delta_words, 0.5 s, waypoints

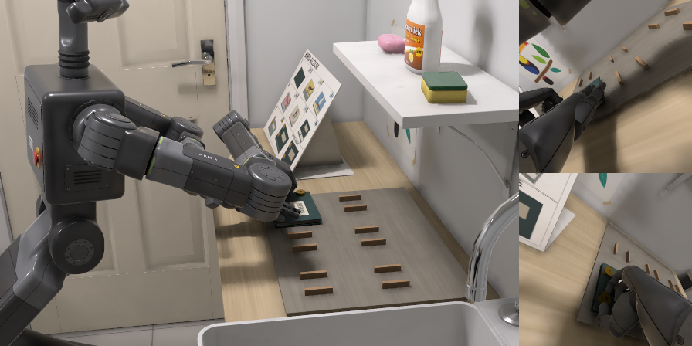R 18 758 1584, 0 100 0, 100 0 -7, 9, tips 17 30 107, 18 63 108, 6 45 63, -10 43 56, -22 42 51. L -26 792 1455, 21 98 5, -95 22 -23, 30, tips 56 -104 74, 26 -144 96, 4 -154 102, -18 -145 97, -40 -123 85. Base. Camera 1560, -1 40 92, 100 3 0

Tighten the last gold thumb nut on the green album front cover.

R away 2 ccw 13 open 2t500498500i500501500m500500501r500499500l500500500 L left 3 down 10 tipnear 1 tipleft 4 close 15t500501500i500500500m501525520r500500500l500500500 B500500500
